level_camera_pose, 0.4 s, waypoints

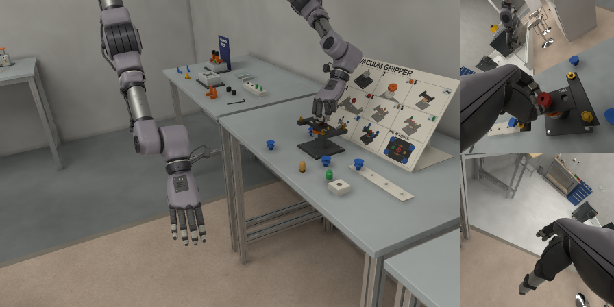R -140 597 781, 0 100 0, 23 0 -97, 96, tips 15 -12 123, 26 105 124, 5 106 125, -16 106 122, -40 102 103. L 280 520 1219, 1 100 -3, 77 1 64, 14, tips 13 -33 123, 22 -67 125, 5 -55 122, -12 -43 56, -28 -40 51. Base. Camera 640, -4 46 89, 100 8 0
R465649445500600500523500403096t500500500i500500500m500500500r500500500l500500500 L570630555501600497577501564014t500500500i500500500m500500500r500500500l500500500 B500500500

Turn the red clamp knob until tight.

L569630557501600498575500566000t500501500i500500499m500499500l500501501 B501500500
